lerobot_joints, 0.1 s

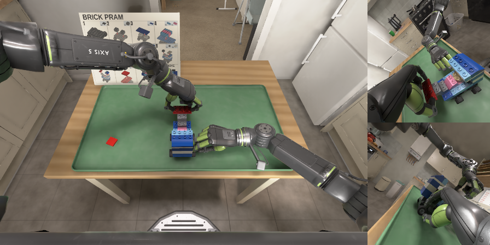R joints 24 42 -51 91 134 -53 -99, 370 -53 33, -1 70 -71, -1 71 70, 13, tips 15 33 125, 23 61 125, 6 60 126, -10 40 66, -21 39 59. L joints 101 24 -118 89 -49 39 131, 465 3 132, -1 2 -100, 2 100 2, 34, tips 16 -14 110, 15 -81 112, 6 -45 63, -10 -42 56, -22 -42 51. Torso joints 456. Base. Head 0 55. Camera 95 -1 594, 57 0 -82, 0 -100 0
{"right_j1.pos": 23.6, "right_j2.pos": 42.3, "right_j3.pos": -50.6, "right_j4.pos": 91.1, "right_j5.pos": 134.3, "right_j6.pos": -53.1, "right_j7.pos": -99.0, "right_grip.pos": 13, "right_thumb_x.pos": 15.4, "right_thumb_y.pos": 33.1, "right_thumb_z.pos": 124.6, "right_index_x.pos": 23.5, "right_index_y.pos": 61.1, "right_index_z.pos": 125.3, "right_middle_x.pos": 6.3, "right_middle_y.pos": 60.5, "right_middle_z.pos": 125.7, "right_ring_x.pos": -10.1, "right_ring_y.pos": 40.4, "right_ring_z.pos": 66.1, "right_little_x.pos": -21.3, "right_little_y.pos": 39.4, "right_little_z.pos": 59.4, "left_j1.pos": 101.1, "left_j2.pos": 23.8, "left_j3.pos": -118.4, "left_j4.pos": 89.4, "left_j5.pos": -49.0, "left_j6.pos": 38.6, "left_j7.pos": 130.8, "left_grip.pos": 35, "left_thumb_x.pos": 15.8, "left_thumb_y.pos": -14.0, "left_thumb_z.pos": 110.3, "left_index_x.pos": 15.4, "left_index_y.pos": -80.7, "left_index_z.pos": 111.6, "left_middle_x.pos": 6.5, "left_middle_y.pos": -45.2, "left_middle_z.pos": 62.6, "left_ring_x.pos": -10.4, "left_ring_y.pos": -42.3, "left_ring_z.pos": 56.5, "left_little_x.pos": -22.0, "left_little_y.pos": -41.6, "left_little_z.pos": 51.2, "t1.pos": 455.9, "forward.pos": 0.0, "left.pos": 0.0, "turn_left.pos": 0.0, "pan.pos": 0.0, "tilt.pos": 55.1}

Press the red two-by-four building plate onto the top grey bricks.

{"right_j1.pos": 23.6, "right_j2.pos": 42.2, "right_j3.pos": -50.9, "right_j4.pos": 90.9, "right_j5.pos": 133.8, "right_j6.pos": -52.9, "right_j7.pos": -99.1, "right_grip.pos": 11, "right_thumb_x.pos": 15.4, "right_thumb_y.pos": 33.3, "right_thumb_z.pos": 124.1, "right_index_x.pos": 22.6, "right_index_y.pos": 55.5, "right_index_z.pos": 124.0, "right_middle_x.pos": 6.4, "right_middle_y.pos": 60.8, "right_middle_z.pos": 125.2, "right_ring_x.pos": -10.1, "right_ring_y.pos": 40.6, "right_ring_z.pos": 65.8, "right_little_x.pos": -21.0, "right_little_y.pos": 39.5, "right_little_z.pos": 59.5, "left_j1.pos": 100.8, "left_j2.pos": 23.7, "left_j3.pos": -118.5, "left_j4.pos": 89.3, "left_j5.pos": -49.1, "left_j6.pos": 38.4, "left_j7.pos": 130.8, "left_grip.pos": 20, "left_thumb_x.pos": 15.6, "left_thumb_y.pos": -21.5, "left_thumb_z.pos": 109.3, "left_index_x.pos": 16.2, "left_index_y.pos": -73.4, "left_index_z.pos": 109.5, "left_middle_x.pos": 6.5, "left_middle_y.pos": -45.3, "left_middle_z.pos": 62.6, "left_ring_x.pos": -10.2, "left_ring_y.pos": -42.1, "left_ring_z.pos": 56.5, "left_little_x.pos": -21.5, "left_little_y.pos": -41.6, "left_little_z.pos": 51.5, "t1.pos": 455.7, "forward.pos": 0.0, "left.pos": 0.1, "turn_left.pos": 0.0, "pan.pos": 0.1, "tilt.pos": 55.0}
